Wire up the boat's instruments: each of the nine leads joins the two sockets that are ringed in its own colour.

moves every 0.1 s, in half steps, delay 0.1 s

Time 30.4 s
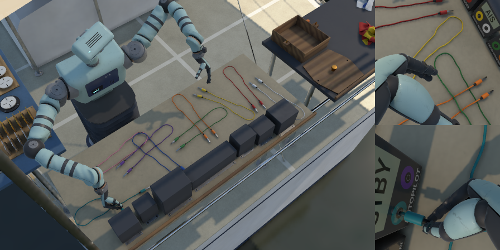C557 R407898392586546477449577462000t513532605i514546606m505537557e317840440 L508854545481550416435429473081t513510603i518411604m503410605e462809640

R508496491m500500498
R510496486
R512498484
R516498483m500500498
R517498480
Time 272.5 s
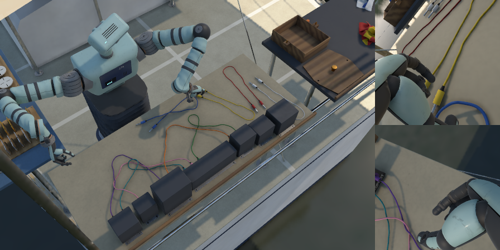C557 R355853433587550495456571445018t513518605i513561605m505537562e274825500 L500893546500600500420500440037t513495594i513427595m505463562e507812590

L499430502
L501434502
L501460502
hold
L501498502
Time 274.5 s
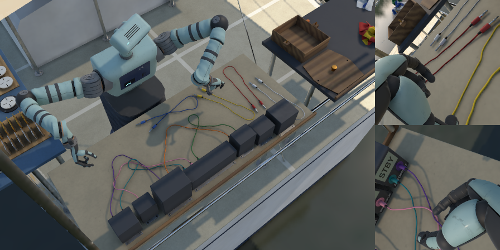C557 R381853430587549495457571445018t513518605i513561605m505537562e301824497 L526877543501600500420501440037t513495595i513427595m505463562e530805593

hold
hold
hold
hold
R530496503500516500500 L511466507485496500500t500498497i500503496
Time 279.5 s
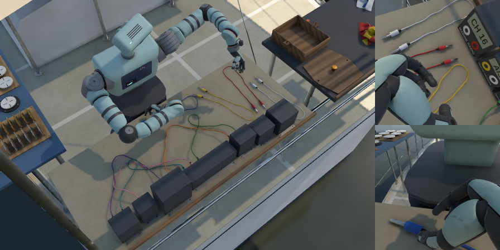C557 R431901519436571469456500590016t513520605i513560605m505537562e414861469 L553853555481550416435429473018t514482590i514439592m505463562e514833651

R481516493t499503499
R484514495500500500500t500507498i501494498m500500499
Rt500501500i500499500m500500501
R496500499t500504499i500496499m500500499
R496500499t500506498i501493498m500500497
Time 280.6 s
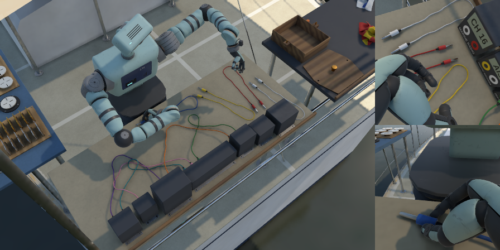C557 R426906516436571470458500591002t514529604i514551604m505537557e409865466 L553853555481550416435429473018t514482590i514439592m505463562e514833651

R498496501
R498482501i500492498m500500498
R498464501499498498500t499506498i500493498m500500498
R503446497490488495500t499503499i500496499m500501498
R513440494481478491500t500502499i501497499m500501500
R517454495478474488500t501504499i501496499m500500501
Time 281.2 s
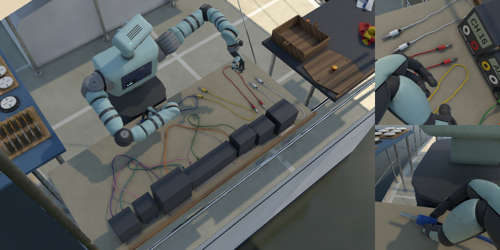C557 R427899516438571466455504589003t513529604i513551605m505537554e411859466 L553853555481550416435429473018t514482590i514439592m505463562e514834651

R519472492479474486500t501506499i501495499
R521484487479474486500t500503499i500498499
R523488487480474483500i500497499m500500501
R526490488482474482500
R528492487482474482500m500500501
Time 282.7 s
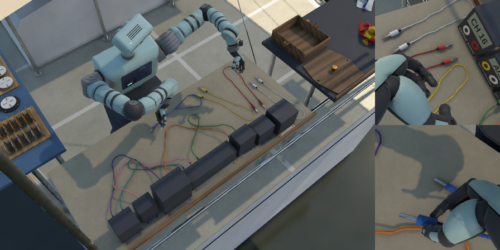C557 R456890501523550417433570524003t513528604i513552605m506537556e426824478 L553853555481550416435429473018t514482590i514439592m505463562e514833651

R549500468499468490500t501505499i500495499
R554502465499464496500t501506498i501494498m500500499
R557502462499462498500i501492498m500501498
R557504460500462500500t501508497i501492497
R554506458500462500500i501492497
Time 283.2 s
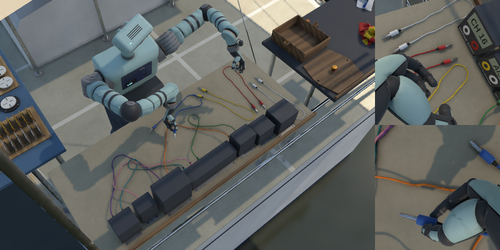C557 R471890492552545428436577502003t513529604i513551605m506537554e424823475 L553853555481550416435429473018t514482590i514439592m505463562e514834651

R554508458502462499500t501509497i501491497m500500499
R552510457502462499500
R550510458499462498500
R547512456499462498500
R545514457500462500500
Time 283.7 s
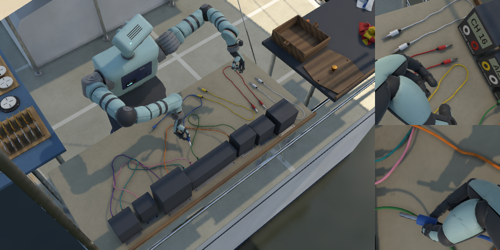C557 R488893481574546451439576479002t514529604i513551605m506538553e419826470 L553853555481550416435429473018t514482590i514439592m505463562e514834651

R543516455500462500500
R537516455502466499500
R530510461501480498500
R522502468499492498500
R509498483
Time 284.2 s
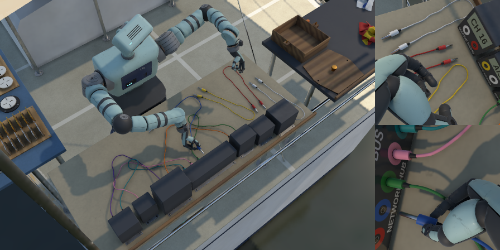C557 R500898470585546475448576462002t514529604i513551605m506538553e414832465 L553853555481550416435429473018t514482590i514439592m505463562e514834651

R501496496t500505499i501495499
Rt499502500i500497500m500500501
Rm500500502
Rt500504499
Ri501495499m500499502
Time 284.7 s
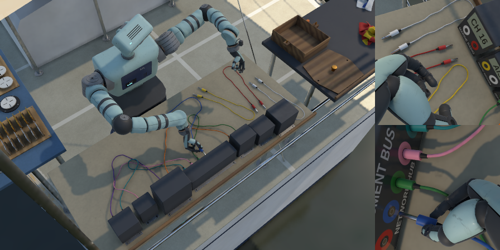C557 R502898467586546476448576461004t513528604i513551605m506538553e414833465 L553853555481550416435429473018t514482590i514439592m505463562e514834651

R498498499
hold
hold
hold
R500498494
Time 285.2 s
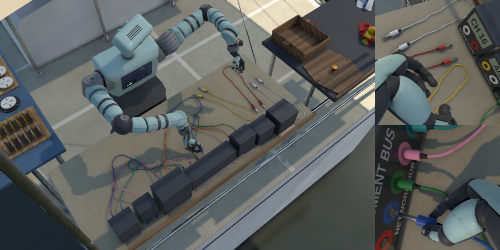C557 R502898467586546476448576461003t513528604i513551606m506537555e414833465 L553853555481550416435429473018t514482590i514439592m505463562e514834651

R503500491
R503500491
R503498491
R505496490
R505496490
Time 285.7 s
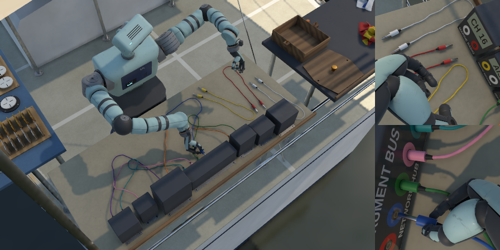C557 R503898465586546476448576461003t513528604i513551606m506537555e415834465 L553853555481550416435429473018t514482590i514439592m505463562e514834651

R502498493
hold
hold
hold
R499488496511500507500t501509498i501492497
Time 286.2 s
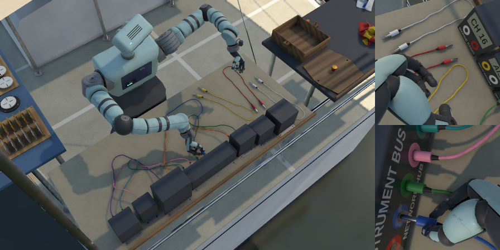C557 R504898463586546476448576461003t513528604i513551606m506537555e415834465 L553853555481550416435429473018t514482590i514439592m505463562e514834651

R500482494519498515500t501512497i502488496m500501499
R503486491516498512500
R507492488508498506500t502512496m500501498
R508494485t502512496i502488496
R510496484t503515495i502485495
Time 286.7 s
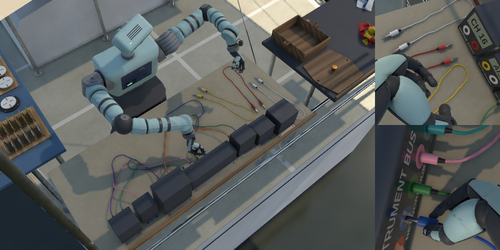C557 R505897462581555482442575469002t511530604i514550605m506538554e415833466 L553853555481550416435429473018t514482590i514439592m505463562e514834651

R507498488t504517494i502483493
Rt502511496i501488495
Rt503512495i502487494
Rt503510496i502490496m500500501
Rt502507497i501493497
Rt502502499i501498499m500500502
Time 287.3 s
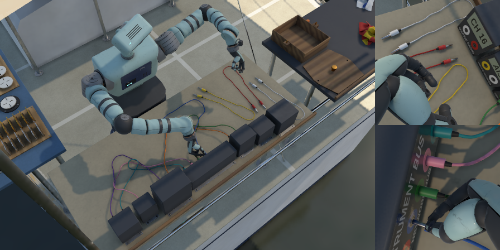C557 R506896459582555482442576469000t512535603i514545604m506538554e416834466 L553853555481550416435429473018t514482590i514439592m505463562e514834651

Rt501491501i499508501m500498504
Rt501484502i499515502m499499507
Rt500483502i498516502m499500504
Rt500488501i499513501m500500502
Rt500495500i499510500m500500502
Rt500499500i499508499m500500502
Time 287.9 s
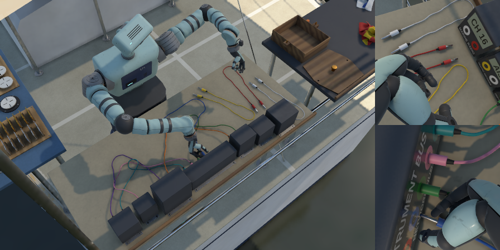C557 R507896460581555482442575469016t513519605i513558606m505537560e416834466 L553853555481550416435429473018t514482590i514439592m505463562e514834651

Ri499507499m500500502
hold
R490500501499502498500m500500501
R476496510494502494500i498506500
R462494520491502490500
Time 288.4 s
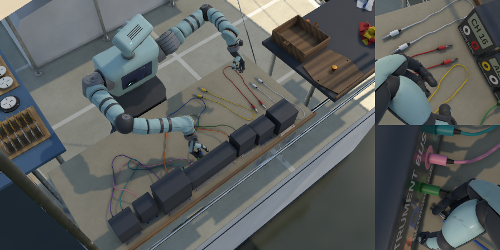C557 R507896460582554482443575468018t513518605i513560605m505537562e416834466 L553853555481550416435429473018t514482590i514439592m505463562e514834651

R455490524488502489500
R457488524486500490500
R473492515491500492500
Ri500500501
R498498501i500499501
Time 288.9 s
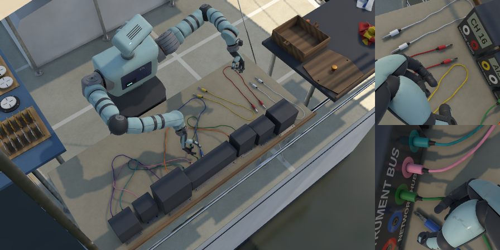C557 R498894465586545476449577461020t513518605i512566605m505537562e410830463 L553853555481550416435429473018t514482590i514439592m505463562e514834651

Ri500498500
Ri501497500
Ri501496500
Lt500502503i499497504
Ri501497500 Lt500509510i498488511
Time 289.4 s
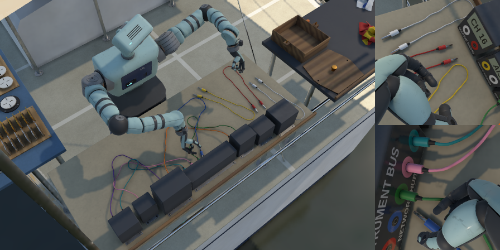C557 R498894465586545476449577461019t513518605i512562606m505537562e410830463 L553853555481550416435429473018t514482591i514439592m505463562e514834651

Lt502519513i499478512
Lt499523510i500477507
Lt500519504
Lt499510500
Ri499500500 Lt499505499i500498500
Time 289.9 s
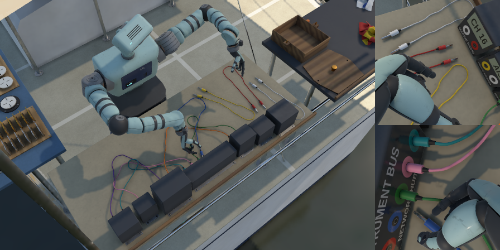C557 R498894465586546476449577461018t513518605i513560606m505537562e410830463 L553853555481550416435429473058t514508604i513412604m505463562e514834651

hold
hold
hold
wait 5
R473462494500498500500 L472492465505502488500t500496501i500501500
R449428484498496501500 L446490427510504478500t500489501i500507501
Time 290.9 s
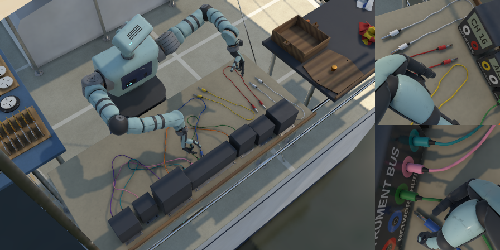C557 R498893465586546477449576461018t513518605i512560606m505537562e410830463 L552853554482551416434430472060t513510603i513412604m505463562e514834651

R435418478498494501500 L434492414509504476500t500485501i500512501
R430424477501494502500 L434496414508502479500t500487500i500510500
R426430479501496502500 L437500417509502481500t500489500
R424436477499496502500 L437506419509504481500t500488500i500506499
R419442475499494502500 L437510419507504481500t500488500i500510500e526426387
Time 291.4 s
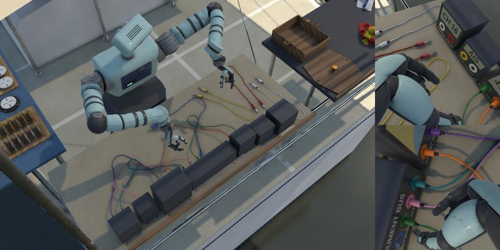C557 R480874459586546480450576458018t513518605i512560606m505537562e391816457 L536853531491562422420449469035t513492605i513427606m505463562e524817634

R414448472498494501500 L437514419507504481500t500496500i500511500e514424374
R410452471498494501500 L438518421507504481500t500498500i500504500
R408458472 L438524421505502482500t500498500i500505500
R408462472499496502500 L441530422505502482500t500497500
R408468472499494502500 L445536423507504481500i500505499
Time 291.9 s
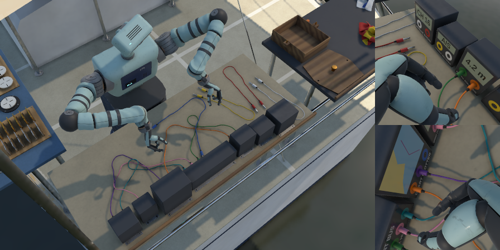C557 R456861451587547484451574454018t513518605i512560606m505537562e363810457 L520860508501567426412466468021t513484605i513437606m505463562e527799599

R406472472499494502500 L448544426507504483500i500501500
R403476471499494502500 L451552429505504484500
R406480472 L456558432505504482500i500499500
R406482472498496501500 L462564436505504482500
R406484472499494502500 L468572443505504482500
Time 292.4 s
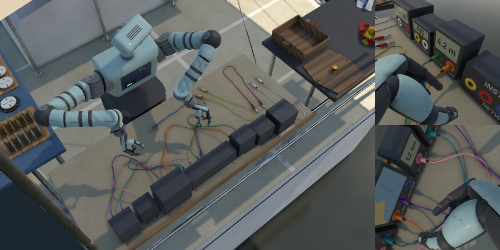C557 R430856443587548487452573451018t513518605i512560606m505537562e334812465 L507875487510571431406484470019t513482605i513439605m505463562e518799562

R406486472499494502500 L473578447505504484500
R406490472499496502500 L482584453505502484500
R408492472498494501500 L487582464505502484500
R408492474498494501500e447526558 L494550481
R406494472499494502500e456528553 L501514496
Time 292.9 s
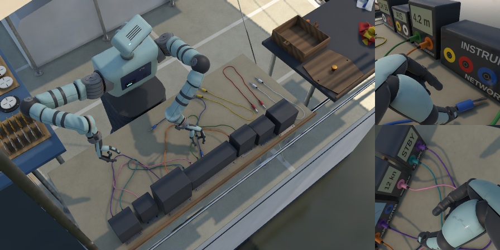C557 R404854435587549492455572448018t513518605i512560606m505537562e312818482 L501897474519573434404500472019t513482605i513439605m505463562e504814537

R406494474499494502500e465524548
R413496476497494503500e475518541
R448496487
R484498496
hold
